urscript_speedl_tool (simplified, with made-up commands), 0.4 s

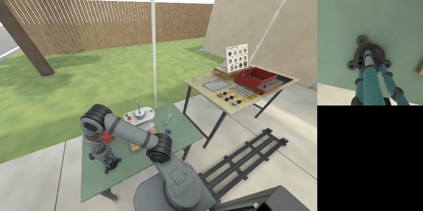R -353 820 300, 0 100 0, -2 0 100, 44. Base. Camera 863, 0 67 74, 100 0 0

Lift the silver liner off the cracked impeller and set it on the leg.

speedl(in_tool([-0.001, 0.001, -0.062, 0.00, 0.00, 0.00]), a=5)
rq_move(167)
set_base([0.000, 0.000, 0.000])
